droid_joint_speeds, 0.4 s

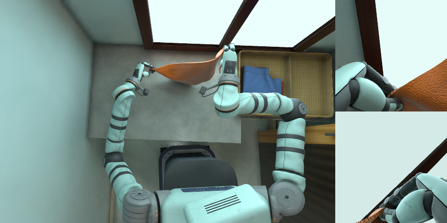R joints 80 35 -46 115 45 -131 111, 575 -78 1194, 72 -17 -67, 66 -9 74, 0, tips 13 32 105, 18 41 105, 4 38 105. L joints 29 29 -5 97 65 -59 49, 598 186 919, 24 -67 -70, -97 -12 -22, 0, tips 11 -31 105, 18 -42 106, 4 -40 106. Torso joints 243. Base. Camera 280 139 1989, 11 -1 -99, -5 -100 0

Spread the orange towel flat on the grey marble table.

[-0.16, 0.31, 0.05, 0.14, 0.19, 0.23, -0.08, 1.00, 0.000, 0.000, 0.000, 0.000, 0.000, 0.000, 0.000, 0.000, 0.000, 0.14, 0.14, -0.01, 0.22, -0.24, -0.34, 0.22, 1.00, 0.000, 0.000, 0.000, 0.000, 0.000, 0.000, 0.000, 0.000, 0.000, -0.003, 0.000, 0.000, 0.000]
